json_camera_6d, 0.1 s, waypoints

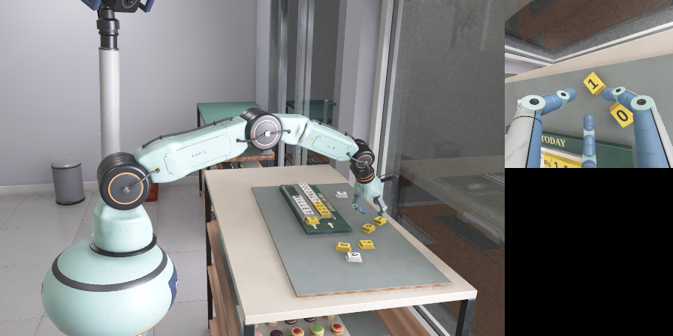R 410 135 1499, 34 70 63, -43 71 -56, 46, tips 0 -31 147, 27 16 147, -27 16 146. Base. Camera 658, 1 -95 -31
{"arm": {"position": [0.410, 0.135, 1.499], "rotation": [0.834, 0.081, -0.546, -0.432, 0.710, -0.556], "gripper": 0.046, "thumb": [0.000, -0.031, 0.147], "index": [0.027, 0.016, 0.147], "middle": [-0.027, 0.016, 0.146]}, "base": [0.000, 0.000, 0.000]}

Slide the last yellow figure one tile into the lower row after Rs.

{"arm": {"position": [0.433, 0.142, 1.505], "rotation": [0.703, 0.217, -0.678, -0.580, 0.727, -0.368], "gripper": 0.046, "thumb": [0.000, -0.031, 0.146], "index": [0.027, 0.016, 0.146], "middle": [-0.027, 0.016, 0.147]}, "base": [0.000, 0.000, 0.000]}
